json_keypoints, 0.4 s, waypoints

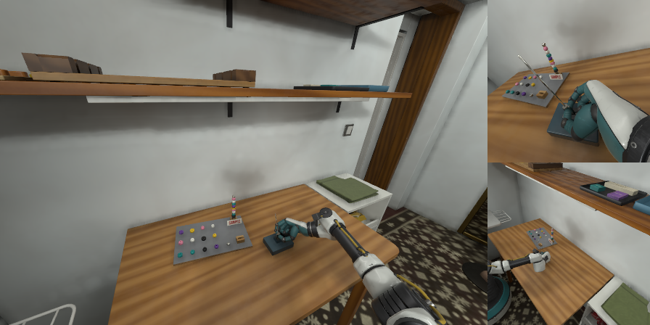R 508 -443 46, 11 82 -56, 99 -11 5, 0, tips 19 37 107, 20 52 107, 7 45 63, -10 43 56, -22 42 51. Base. Camera 103 -48 628, 80 -44 -40, -47 -88 3
{"arm": {"points": [494.2, -541.0, 113.6, 498.0, -441.8, 45.3, 517.8, -444.0, 46.3], "thumb": [19.4, 37.4, 106.5], "index": [19.9, 52.3, 107.3], "middle": [6.8, 44.6, 62.9], "ring": [-9.8, 42.7, 56.5], "little": [-21.9, 41.9, 51.1]}, "base": [0.0, 0.0, 0.000]}

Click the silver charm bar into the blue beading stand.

{"arm": {"points": [492.7, -545.9, 110.4, 496.5, -446.5, 42.6, 516.4, -448.7, 43.5], "thumb": [18.9, 42.4, 103.4], "index": [20.4, 47.7, 104.3], "middle": [6.8, 44.0, 63.6], "ring": [-10.0, 42.7, 57.2], "little": [-22.0, 41.9, 51.3]}, "base": [0.2, -0.4, 0.000]}
